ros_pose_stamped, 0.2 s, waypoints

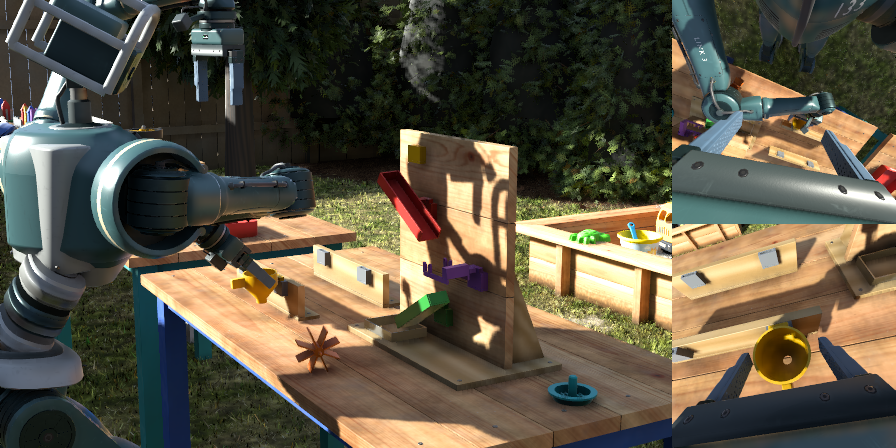R 447 119 89, 70 -12 -70, -17 -98 -1, 92. L 298 3 471, 0 0 -100, 0 100 0, 110. Base. Camera -635 -1580 594, 59 78 -19, 80 -60 -1
right_pose: {position: {x: 0.4466, y: 0.1187, z: 0.0892}, orientation: {x: 0.919, y: -0.081, z: 0.384, w: 0.030}}
right_gripper: {position: 0.0922}
left_pose: {position: {x: 0.2979, y: 0.0033, z: 0.4711}, orientation: {x: 0.000, y: -1.000, z: -0.002, w: 0.002}}
left_gripper: {position: 0.1100}
base: {forward: 0.0000, left: 0.0000, turn_left: 0.000}

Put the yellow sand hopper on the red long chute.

right_pose: {position: {x: 0.4524, y: 0.1176, z: 0.0839}, orientation: {x: 0.919, y: -0.081, z: 0.384, w: 0.029}}
left_pose: {position: {x: 0.2979, y: 0.0032, z: 0.4710}, orientation: {x: 0.000, y: -1.000, z: -0.003, w: 0.002}}
base: {forward: 0.0000, left: 0.0002, turn_left: 0.000}
